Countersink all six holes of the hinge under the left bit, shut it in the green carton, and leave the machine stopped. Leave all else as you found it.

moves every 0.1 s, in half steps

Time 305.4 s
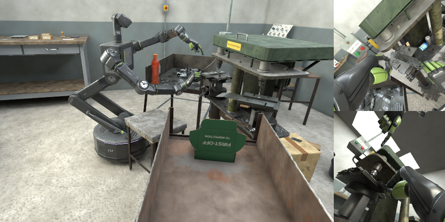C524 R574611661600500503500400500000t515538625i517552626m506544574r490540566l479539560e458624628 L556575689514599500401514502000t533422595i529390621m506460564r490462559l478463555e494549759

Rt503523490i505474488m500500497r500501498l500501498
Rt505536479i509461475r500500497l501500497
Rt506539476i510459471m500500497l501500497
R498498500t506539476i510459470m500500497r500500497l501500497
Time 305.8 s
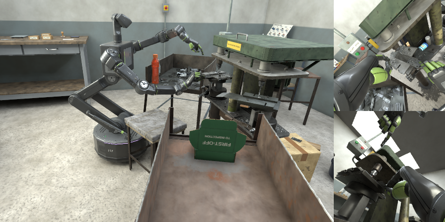C524 R574611661600500503500400500000t515541624i517550625m506544571r491540563l480539557e458624629 L556575689514599500401514502000t533422595i529390621m506460564r490462559l478463555e494549759

R498492500m500500497r500500497
R498486500i510458470m500500497l500500498
R498482500m500500497r499500497l500500498
R496480499
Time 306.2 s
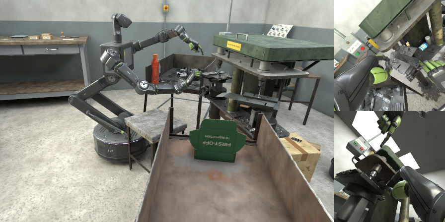C524 R574609661600500503500400500000t515541623i517550625m506544568r491540560l479539554e458624628 L556575689514599500401514502000t533422595i529390621m506460564r490462559l478463555e494549759

R487484494m500500497r500501497l500501498
R476488488
R465492482m500500497r500501498
R457490478t506537478m500501498r499501499l500501499
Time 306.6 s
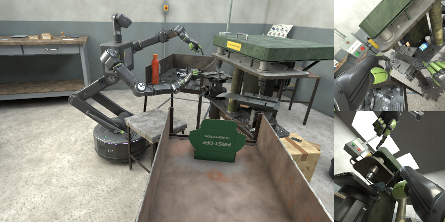C524 R569606658600500503500400500000t515542623i517551625m506544564r490541557l479540552e454626623 L556575689514599500401514502000t533422595i529390621m506460564r490462559l478463555e494549759

R453492478
R455492478
R463492481r500501499l500501499
R470494487
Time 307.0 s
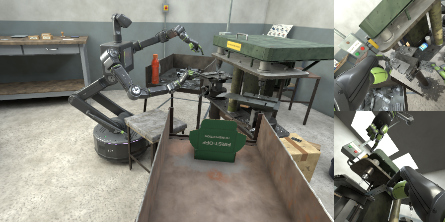C524 R560605653600500503500400500000t512542623i517550625m506545563r490542556l478541551e446630615 L556575689514599500401514502000t533422595i529390621m506460564r490462559l478463555e494549759

R483496493
Rt511536478r500501500
hold
Rt510516492i501496497m500499501l500500501
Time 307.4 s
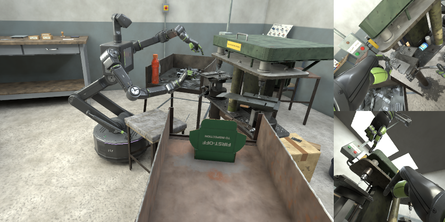C524 R559605653600500503500400500000t510559614i522523610m506546562r490543556l478542551e444631614 L556575689514599500401514502000t533422595i529390621m506460564r490462559l478463555e494549759

Rt509518489i501494495
Ri501493495m500499500l501500500
Rt509519489i502491493l501500500
Rt508517490
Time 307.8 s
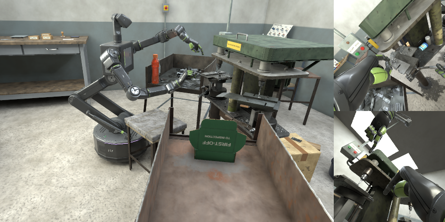C524 R559605653600500503500400500000t511560615i521527614m506548563r490543556l478542551e444631614 L556575689514599500401514502000t533422595i529390621m506460564r490462559l478463555e494549759

Ri503488490
Rt507514492i502490492m500498499r500501498l500501499
Rt505507496i501497498m500500499l500501498
Rt504500500i500504503m500501498r500501498
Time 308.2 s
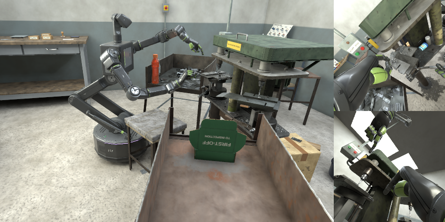C524 R559605653600500503500400500000t511560615i521527614m506549563r490544555l478543550e444631614 L556575689514599500401514502000t533422595i529390621m506460564r490462559l478463555e494549759

Rt503493504i499511507m500501498r499501498l499501498
Rt503485506i499518509r499501498
Rt502483506i499519508m500498499r499500500l500499501
Ri501516507m501496501r500499503l502498503
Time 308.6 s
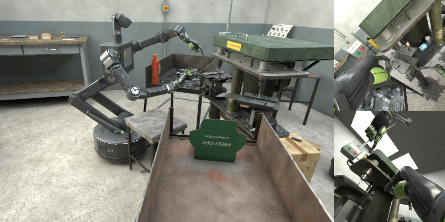C524 R559605653600500503500400500000t510551619i520538621m506548562r489544554l477543549e444631614 L556575689514599500401514502000t533422595i529390621m506460564r490462559l478463555e494549759

Rm501496503r500498505l502498504
Rm500497504l501498504
R498498500i502509504m500499503r500499502l501499502
R497496495499500506500t503490503i502512505m500500503r500500502l501499502
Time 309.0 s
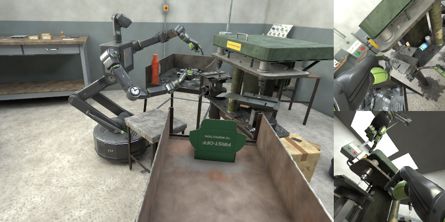C524 R559605653600501503501400500000t509546620i520543623m506544567r490542559l478540553e444631614 L556575689514599500401514502000t533422595i529390621m506460564r490462559l478463555e494549759

R493496491500500514500t502483503i500520505m500500505r500500503l501499504
R489496484498498522500t502478503i499525504m500500506r500499503l500499503
R485496479497498528500t501484501i498522501m500500505r500500502
R486494477497498532500t501492500i498517500m500500503r500500502l500500502
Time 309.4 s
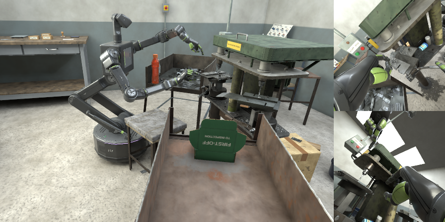C524 R557606649598519504519402501016t512524623i519567628m506544573r490541562l478539556e439633610 L556575689514599500401514502000t533422595i529390621m506460564r490462559l478463555e494549759

R485492481495496532500t502498500i499507498r500500502
R485490481495496532500t502500501i499501499r500500502
R485492479496498534500i498498499r500500502l500500502
R486496477495498538500
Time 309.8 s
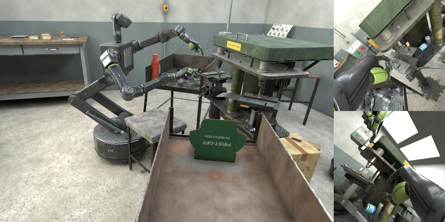C524 R553605644591542505542409505019t514523624i517570626m506544574r490541565l478539559e437625599 L556575689514599500401514502000t533422595i529390621m506460564r490462559l478463555e494549759

R486498477495496540500i498499499
R486496475495496540500t501501500r500499501
R486496475497498540500i498499499l501500500
R486498477497498540500
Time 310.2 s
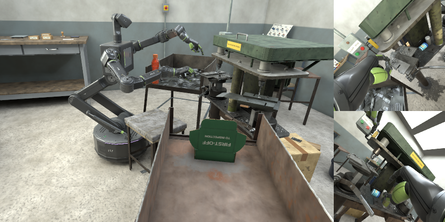C524 R550606639574567505566425509017t514524624i515569625m506544574r490540566l479539560e439606587 L556575689514599500401514502000t533422595i529390621m506460564r490462559l478463555e494549759

R486496477495496538500e507412471
R488496478495496538500
R488496476495498540500
R488498478497498540500
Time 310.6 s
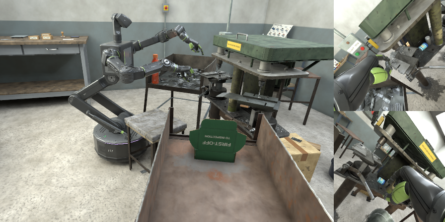C524 R547607633553585504584447513017t514524624i515569625m506544574r490540566l479539560e440589582 L556575689514599500401514502000t533422595i529390621m506460564r490462559l478463555e494549759

R488496478497498538500
R487496480495496538500
R489498482495496538500
R489498480495498538500
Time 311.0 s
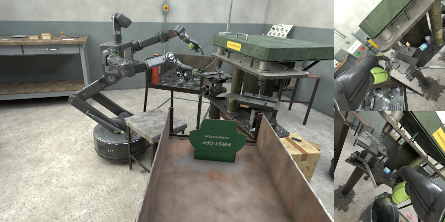C524 R544608628527596502595473515017t514524624i515569625m506544574r490540566l479539560e443579582 L556575689514599500401514502000t533422595i529390621m506460564r490462559l478463555e494549759

R490498478495498538500
R489498480496496536500
R489500482497498532500
R490498486498498526500
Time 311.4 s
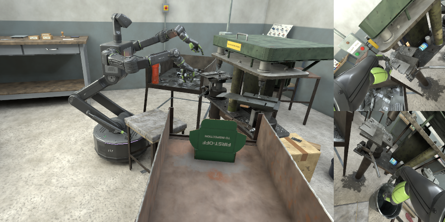C524 R541608623502600500598498518017t514524624i515569625m506544574r490540566l479539560e448574586 L556575689514599500401514502000t533422595i529390621m506460564r490462559l478463555e494549759

R493498491499498518500
R497498495498500510500
hold
hold
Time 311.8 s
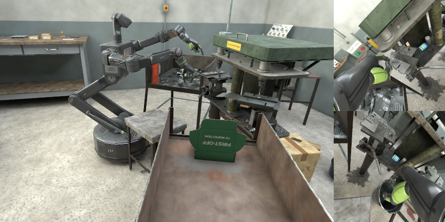C524 R540608622495600499598505518017t514524624i515569625m506544574r490540566l479539560e450573588 L556575689514599500401514502000t533422595i529390621m506460564r490462559l478463555e494549759

R495508507500494498500 L495498507500506500500
R491522515503486496500 L490498512502514500500
R490538523503480494500 L483498517502522502500e496500536
R487548528505474493500 L480498521502526502500
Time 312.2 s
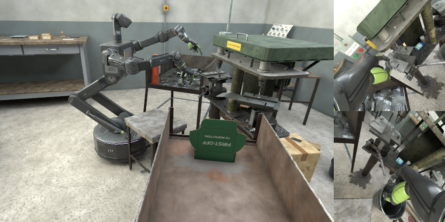C524 R539615626498600500596502530017t514524624i515569625m506544574r490540566l479539560e449576586 L554575692513599499402513514000t533422595i529390621m506460564r490462559l478463555e494549764

R484554532506470491500e486534489 L477498525504532503500
R484560532508468491500e485534491 L473500526504534503500
R484562534508466491500 L473500526504536503500
R484564534508466491500 L475498526504536503500
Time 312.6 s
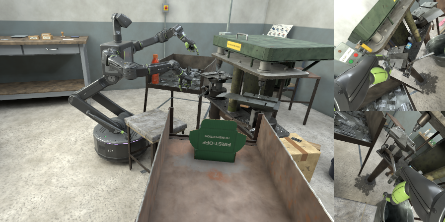C524 R536628633504600505585494552017t514524624i515569625m506544574r490540566l479539560e446584585 L549575697512599499409511540000t533422595i529390621m506460564r490462559l478463555e492551775

R484562532506466489500 L475498526504536503500
R484564532506466489500 L475498526504536503500
R482564533508466491500 L475500526504536503500
R484562534508466491500 L475498526503536505500
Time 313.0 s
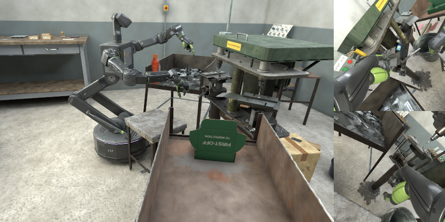C524 R533642640509599512569485571017t514524624i515569625m506544574r490540566l479539560e444594586 L544575702510600499423508563000t533422595i529390621m506460564r490462559l478463555e490555783

R487556530506470491500 L474498524503536505500
R487548526505474493500 L474500524504536503500
R491534519503480494500 L475498526504534503500
R492524513503486496500 L475498526504536503500
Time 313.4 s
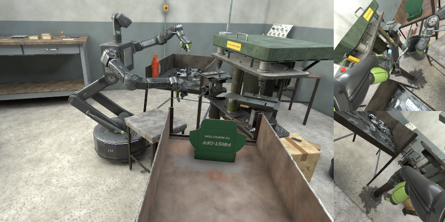C524 R531652645511598517554480582017t514524624i515569625m506544574r490540566l479539560e445603589 L538575708507600499442505582000t533422595i529390621m506460564r490462559l478463555e489558789

R495510505502492498500 L474500524504536503500
L474498524504536503500
L476498524506536503500
L475498526506536503500e494506511
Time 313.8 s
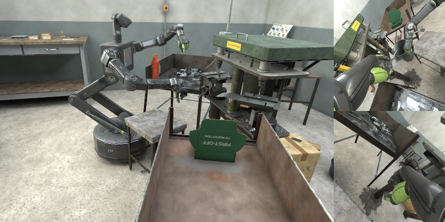C524 R531653646511598518552479583017t514524624i515569625m506544574r490540566l479539560e445604590 L533575713506600500467502594000t533422595i529390621m506460564r490462559l478463555e488561792

L476498524504534503500e494500509
L474498524504536503500
L474498524505536505500
L476498524505536505500
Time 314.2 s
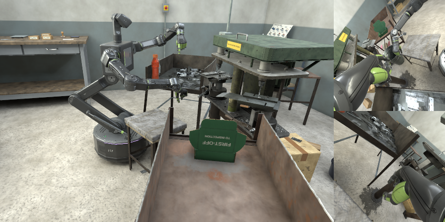C524 R531653646511598518552479583017t514524624i515569625m506544574r490540566l479539560e445604590 L528575719504600501494499600000t533422595i529390621m506460564r490462559l478463555e487562794

L476500524504536503500
L474500524504536503500
R498498502 L474498524506534503500
Re502494498 L474498524506534503500
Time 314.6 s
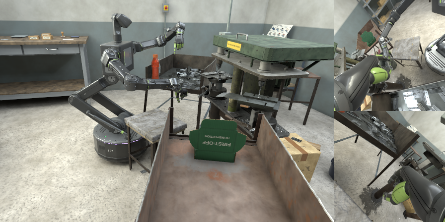C524 R530653646511598518552479583017t514524624i515569625m506544574r490540566l479539560e445604590 L523575724503600503520496598000t533422595i529390621m506460564r490462559l478463555e487563794

L476498522504532503500
L479498519504528503500
L483498513502522502500
L488498508502514502500
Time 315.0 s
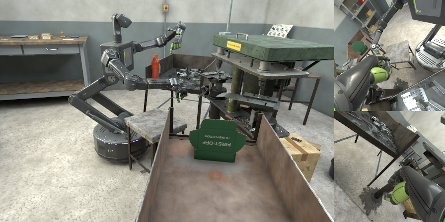C524 R531653646511598518552479583017t514524624i515569625m506544574r490540566l479539560e445603590 L519575728502600504539496592000t533422595i529390621m506460564r490462559l478463555e488564793

L493498505502506500500
hold
L498498500
hold
B499500500
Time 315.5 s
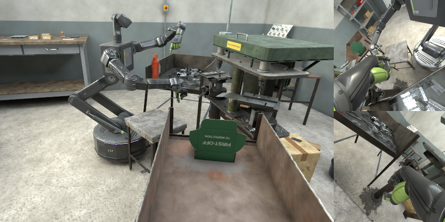C524 R530653646511598518552479583017t514524624i515569625m506544574r490540566l479539560e445604590 L519575728502600505540495591000t533422595i529390621m506460564r490462559l478463555e488564793

B493496497
B480491492
R496496497500500498500 B466484486
B456480482
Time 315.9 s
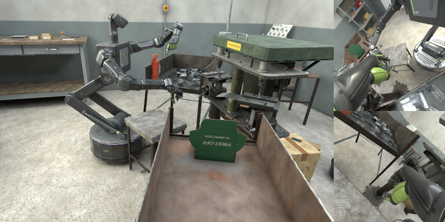C524 R518653639511598517554479581017t514524624i515569625m506544574r490540566l479539560e434603587 L509575722502600505543495590000t533422595i529390621m506460564r490462559l478463555e481564790

B450477479
R498498500 B448476479
B451477480
B458481483
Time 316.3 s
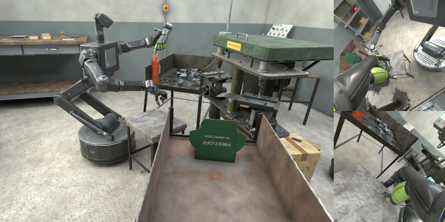C524 R493653628513598517559479578017t514524624i515569625m506544574r490540566l479539560e403604580 L488575711503600505548495588000t533422595i529390621m506460564r490462559l478463555e463564779

B468486486
B482492492
B495497496
B500498492
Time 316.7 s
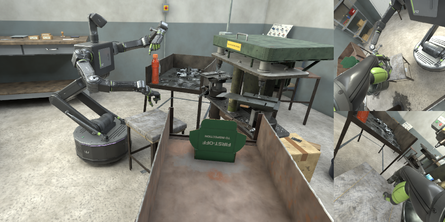C524 R481653623513598516561479576017t514524624i515569625m506544574r490540566l479539560e390604577 L479575706503600505551495586000t533422595i529390621m506460564r490462559l478463555e456564774

B501496482
B501494471
B501491461
B500489452
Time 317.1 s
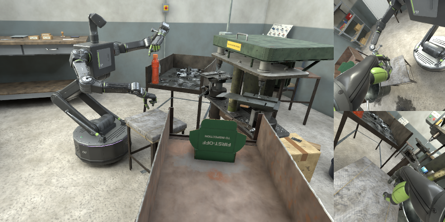C524 R473653608515598515568479570017t514524624i515569625m506544574r490540566l479539560e380604573 L479575691503600504559495581000t533422595i529390621m506460564r490462559l478463555e461564764

B500488444
B500486438
B501485431
B501484425
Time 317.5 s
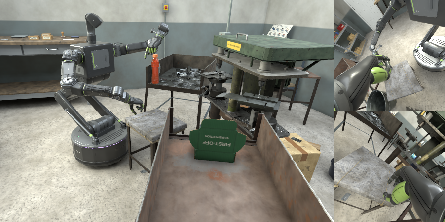C524 R453653582517598512580479556017t514524624i515569625m506544574r490540566l479539560e356604565 L474575662504600504573495568000t533422595i529390621m506460564r490462559l478463555e470564738

B501483422
B500482421
B500482420
B500483420
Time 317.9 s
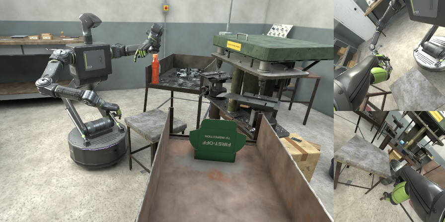C524 R425653558519598508590479537017t514524624i515569625m506544574r490540566l479539560e322604562 L462575632504600503586495551000t533422595i529390621m506460564r490462559l478463555e475564703

B500483421
B501484425
B501484430
B500486435
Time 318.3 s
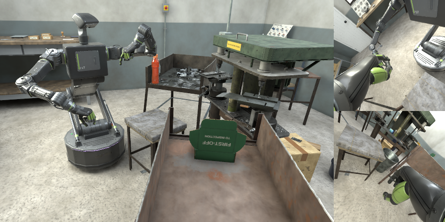C524 R386653538521598503597479514017t514524624i515569625m506544574r490540566l479539560e291604566 L441575600505600502596495528000t533422595i529390621m506460564r490462559l478463555e471564669

B500487442
B501489450
B501491459
B500494469
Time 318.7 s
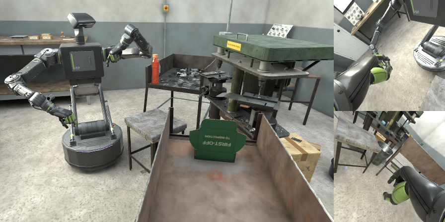C524 R362653531521598500598479500017t514524624i515569625m506544574r490540566l479539560e270604573 L425575585505600501599495514000t533422595i529390621m506460564r490462559l478463555e465564647

B500496479
B500497490
hold
hold
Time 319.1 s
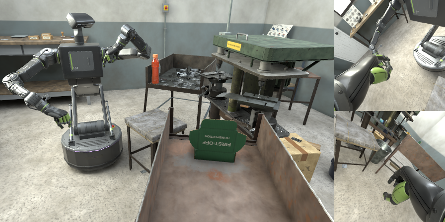C524 R357653530521598499598479497017t514524624i515569625m506544574r490540566l479539560e265604576 L422575582505600501599495511000t533422595i529390621m506460564r490462559l478463555e462564642

hold
R500496502 L500496502
R500490502e502492500 L500490502e500492500
R498476502e502478500 L498476502e500478500
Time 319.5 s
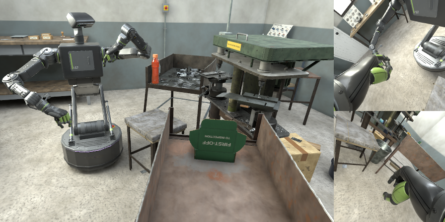C524 R357652530521598500598479497017t514524624i515569625m506544574r490540566l479539560e265603576 L422574582505600501599495512000t533422595i529390621m506460564r490462559l478463555e462563642

R500462500e502464500 L498462502e500464500
R500452500e500456498 L498452502e498456498
R500444502e498454498 L500446502e497454495
R498450502e500458500 L500450502e497458495
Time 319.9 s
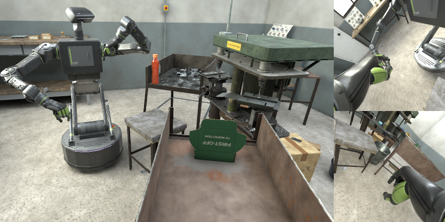C524 R357641530521598499598479497017t514524624i515569625m506544574r490540566l479539560e265594576 L422563582505600501599495512000t533422595i529390621m506460564r490462559l478463555e462554642

R500454502e502458500 L498454502e498456498
R500454500e502456500 L498454502e500454500
R500454502e502456500 L500454502e500456500
R500454502e500456500 L500454502e500456500
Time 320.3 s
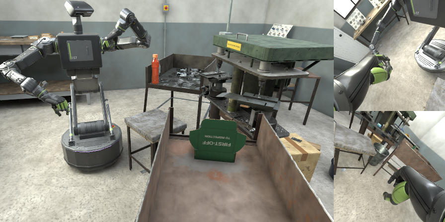C524 R357632530521598499598479497017t514524624i515569625m506544574r490540566l479539560e265584576 L422554582505600501599495512000t533422595i529390621m506460564r490462559l478463555e462544642

R500456502e500458500 L500456502e500458500
R498458500e502460500 L499458504e500460500
R498458502e502460500 L499458504e500460500
R500466502e504462501 L498466502e502464500
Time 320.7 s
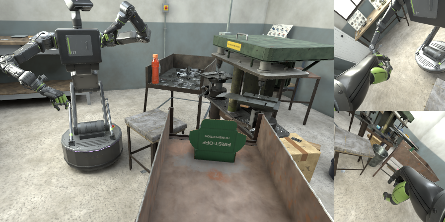C524 R357623530521598499598479497017t514524624i515569625m506544574r490540566l479539560e265575576 L422545582505600501599495512000t533422595i529390621m506460564r490462559l478463555e462535642

R500478502e504474501 L498478502e502474500
R500492502
hold
L500496502
